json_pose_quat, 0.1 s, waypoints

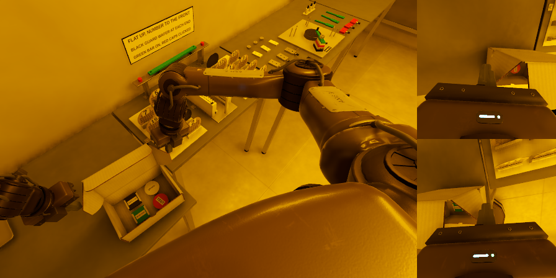R 499 -84 190, 7 18 -98, 16 -97 -17, 0. L 446 228 191, 13 -15 -98, 17 -97 17, 0. Base. Camera 119 -32 797, 48 -26 -83, -47 -88 0
{"right": {"position": [0.499, -0.084, 0.190], "rotation": [0.088, -0.992, -0.078, -0.044], "gripper": 0.000}, "left": {"position": [0.446, 0.228, 0.191], "rotation": [0.083, 0.991, 0.089, 0.060], "gripper": 0.000}, "base": [0.000, 0.000, 0.000]}

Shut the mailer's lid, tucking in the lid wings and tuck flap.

{"right": {"position": [0.490, -0.050, 0.178], "rotation": [0.093, -0.992, -0.071, -0.046]}, "left": {"position": [0.447, 0.194, 0.179], "rotation": [0.084, 0.991, 0.091, 0.059]}, "base": [0.000, 0.000, 0.001]}
